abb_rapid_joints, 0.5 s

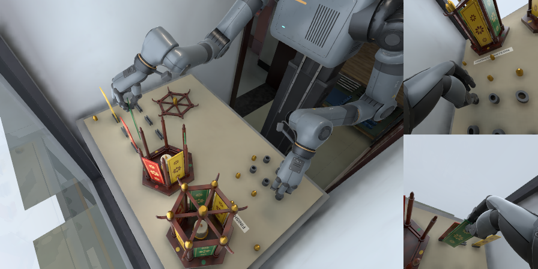R joints 37 13 -19 86 -4 -83 44, 703 -169 246, 11 -3 -99, 95 -29 12, 0, tips 16 40 123, 24 54 125, 6 54 124, -13 42 57. L joints -21 17 -18 126 -15 -74 45, 422 274 86, 0 -1 -100, -90 -43 1, 13, tips 16 -32 123, 25 -62 124, 6 -62 125, -13 -40 66. Torso joints 748. Base. Camera 827 353 748, -39 -47 -79, -80 60 4
T_ROB_R: MoveAbsJ [37.2,12.6,-19.1,85.6,-4.3,-82.6,43.6], vmax, fine, tool0;
T_ROB_R: g_MoveTo 0.0;
T_ROB_R: Set_thumb [16.1,40.3,123.0];
T_ROB_R: Set_index [24.1,53.7,125.1];
T_ROB_R: Set_middle [5.6,54.2,123.7];
T_ROB_R: Set_ring [-13.5,42.1,56.7];
T_ROB_L: MoveAbsJ [-21.4,16.8,-17.9,125.7,-15.4,-73.6,45.2], vmax, fine, tool0;
T_ROB_L: g_MoveTo 13.5;
T_ROB_L: Set_thumb [16.4,-31.7,123.4];
T_ROB_L: Set_index [24.8,-61.7,124.2];
T_ROB_L: Set_middle [5.6,-61.6,124.9];
T_ROB_L: Set_ring [-13.1,-40.3,66.4];
Set_torso [748.5];
Set_base [0.0,0.0,0.0];

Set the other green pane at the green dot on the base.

T_ROB_R: MoveAbsJ [55.6,11.9,-39.1,65.9,3.5,-84.0,69.3], vmax, fine, tool0;
T_ROB_R: Set_thumb [19.6,63.6,112.4];
T_ROB_R: Set_index [23.1,39.4,119.0];
T_ROB_R: Set_middle [5.6,45.0,118.8];
T_ROB_R: Set_ring [-13.2,41.3,57.1];
T_ROB_L: MoveAbsJ [-21.5,16.8,-17.9,125.9,-15.4,-73.7,45.2], vmax, fine, tool0;
T_ROB_L: Set_thumb [16.6,-32.0,123.5];
T_ROB_L: Set_index [24.6,-61.3,124.2];
T_ROB_L: Set_middle [5.6,-61.7,124.4];
T_ROB_L: Set_ring [-13.2,-40.3,66.6];
